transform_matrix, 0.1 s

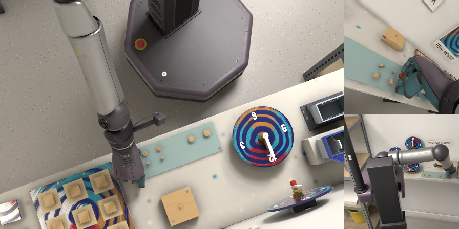R 342 -473 1, 6 -3 -100, 90 -42 6, 12, tips 17 28 107, 18 66 108, 7 44 74, -10 40 66, -22 39 60. Base. Camera 411 -420 1320, -10 8 -99, 61 79 1
matrix: 0.423 0.904 0.058 0.342 0.906 -0.422 -0.025 -0.473 0.002 0.063 -0.998 0.001; gripper: 0.012; thumb: 0.017 0.028 0.107; index: 0.018 0.066 0.108; middle: 0.007 0.044 0.074; ring: -0.010 0.040 0.066; little: -0.022 0.039 0.060
base: 0.000 0.000 0.000

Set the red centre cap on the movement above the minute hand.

matrix: 0.423 0.904 0.059 0.342 0.906 -0.422 -0.026 -0.473 0.002 0.064 -0.998 0.001; gripper: 0.005; thumb: 0.017 0.033 0.107; index: 0.018 0.061 0.108; little: -0.021 0.039 0.059
